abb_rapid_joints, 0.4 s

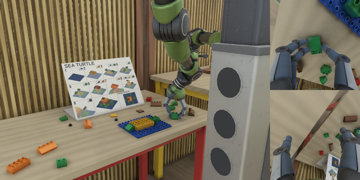R joints 9 12 82 -21 -59 -147, 589 -335 165, 0 0 -100, -80 60 0, 126, tips 0 -75 146, 12 74 147, -12 74 147. L joints -53 25 36 -43 -70 -68, 423 -115 21, 0 0 -100, 77 64 0, 31, tips 0 24 146, 12 -30 146, -12 -18 148. Torso joints 785. Base. Camera -451 475 438, 88 -38 -27, -40 -92 -1
T_ROB_R: MoveAbsJ [8.9,11.6,81.8,-20.8,-58.6,-146.5], vmax, fine, tool0;
T_ROB_R: g_MoveTo 126.1;
T_ROB_R: Set_thumb [0.0,-74.9,145.6];
T_ROB_R: Set_index [11.5,73.7,146.7];
T_ROB_R: Set_middle [-11.5,73.7,146.7];
T_ROB_L: MoveAbsJ [-53.0,25.3,35.6,-43.4,-69.6,-68.3], vmax, fine, tool0;
T_ROB_L: g_MoveTo 30.6;
T_ROB_L: Set_thumb [0.0,23.9,145.6];
T_ROB_L: Set_index [11.5,-29.9,146.5];
T_ROB_L: Set_middle [-11.5,-17.7,147.6];
Set_torso [785.1];
Set_base [0.0,0.0,0.0];

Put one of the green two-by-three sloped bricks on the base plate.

T_ROB_R: MoveAbsJ [8.8,11.5,82.0,-20.9,-58.7,-146.5], vmax, fine, tool0;
T_ROB_R: Set_thumb [0.0,-74.8,145.6];
T_ROB_R: Set_index [11.5,73.6,146.8];
T_ROB_R: Set_middle [-11.5,73.6,146.8];
T_ROB_L: MoveAbsJ [-52.2,15.9,57.2,-39.5,-84.0,-70.7], vmax, fine, tool0;
T_ROB_L: g_MoveTo 15.8;
T_ROB_L: Set_thumb [0.0,12.7,142.2];
T_ROB_L: Set_index [11.5,-30.0,146.4];
T_ROB_L: Set_middle [-11.5,0.5,140.3];
Set_base [-0.1,-0.1,0.0];
